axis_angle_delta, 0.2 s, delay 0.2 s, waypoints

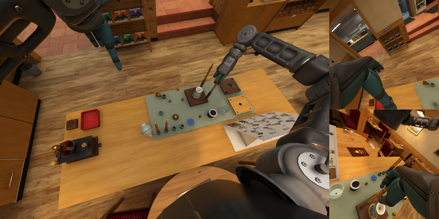R 395 -513 272, -1 0 -100, -30 95 1, 20, tips 15 29 124, 24 64 125, 6 64 126, -10 40 66. L 531 -39 564, 0 0 -100, -100 0 0, 96, tips 15 12 123, 21 -106 124, 4 -106 125, -13 -107 122. Head -31 67. Camera 210 -30 796, 33 -20 -92, -52 -86 0

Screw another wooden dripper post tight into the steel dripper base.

right position: -0.1 -0.1 -0.1; rotation: -0.68 0.42 -0.60 0.4; gripper: 1.8; thumb: 0.0 0.2 0.0; index: 0.0 -0.2 0.0; middle: 0.0 -0.3 0.0; ring: 0.0 0.0 -0.1
left position: 0.0 0.0 0.0; rotation: -0.08 0.05 1.00 0.4
